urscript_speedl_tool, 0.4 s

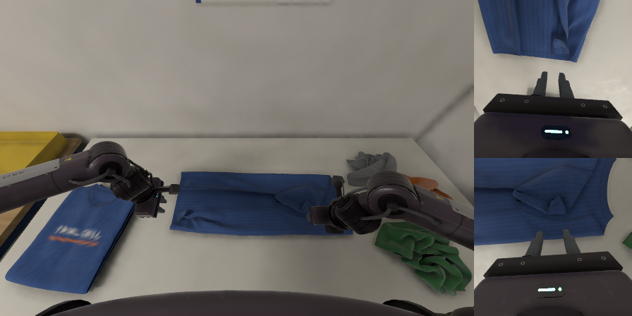R 260 570 227, 0 94 34, 100 0 0, 40. L -258 580 270, 0 98 17, 0 17 -98, 22. Base. Head 0 50. Camera 1481, 0 77 64, 100 0 0

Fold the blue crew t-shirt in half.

speedl(in_tool([0.078, -0.111, 0.027, 0.00, 0.05, 0.00]), a=5) # right
rq_move(116) # right
speedl(in_tool([0.019, 0.023, 0.002, 0.15, 0.09, -0.64]), a=5) # left
rq_move(117) # left
set_base([0.000, 0.000, 0.000])
set_head([0.00, 0.00])
